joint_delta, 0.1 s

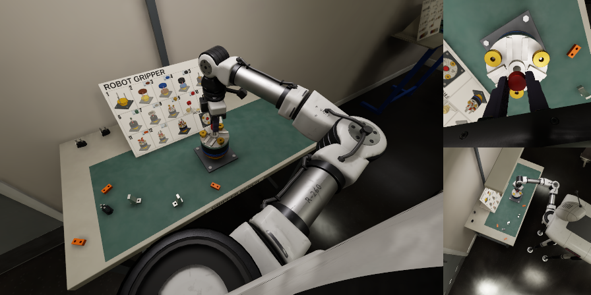R joints 75 95 -82 107 98 -96 128, 685 -169 1020, 0 3 -100, -99 10 0, 25. Torso joints 684. Base. Head -21 51. Camera 241 -27 1470, 59 -22 -78, -36 -93 0

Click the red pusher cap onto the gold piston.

R499502503497504496500475 B500500500
